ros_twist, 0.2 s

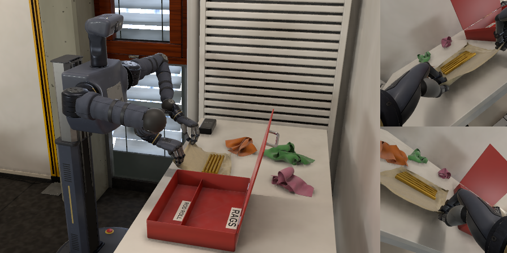R 402 38 859, 33 10 -94, 94 4 34, 0, tips 14 37 125, 20 48 125, 4 45 125, -12 47 122, -27 49 110. L 381 255 856, 27 -26 -93, -95 10 -30, 0, tips 15 -42 125, 22 -52 126, 5 -50 126, -13 -47 121, -27 -49 109. Base. Camera 1031 -1624 1747, -31 87 -38, 94 33 0

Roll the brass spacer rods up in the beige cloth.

right_twist: {linear: {x: -0.044, y: 0.001, z: -0.067}, angular: {x: 0.02, y: -0.24, z: 0.00}}
right_gripper: {position: 0.000}
right_thumb: {thumb_x: 0.000, thumb_y: 0.000, thumb_z: 0.000}
right_index: {index_x: 0.000, index_y: 0.000, index_z: 0.000}
right_middle: {middle_x: 0.000, middle_y: 0.000, middle_z: 0.000}
right_ring: {ring_x: 0.000, ring_y: 0.000, ring_z: 0.000}
right_little: {little_x: 0.000, little_y: 0.000, little_z: 0.000}
left_twist: {linear: {x: -0.038, y: -0.001, z: -0.059}, angular: {x: -0.13, y: -0.29, z: 0.25}}
left_gripper: {position: 0.000}
left_thumb: {thumb_x: 0.000, thumb_y: 0.000, thumb_z: 0.000}
left_index: {index_x: 0.000, index_y: 0.000, index_z: 0.000}
left_middle: {middle_x: 0.000, middle_y: 0.000, middle_z: 0.000}
left_ring: {ring_x: 0.000, ring_y: 0.000, ring_z: 0.000}
left_little: {little_x: 0.000, little_y: 0.000, little_z: 0.000}
cmd_vel: {linear: {x: 0.000, y: 0.000}, angular: {z: 0.00}}
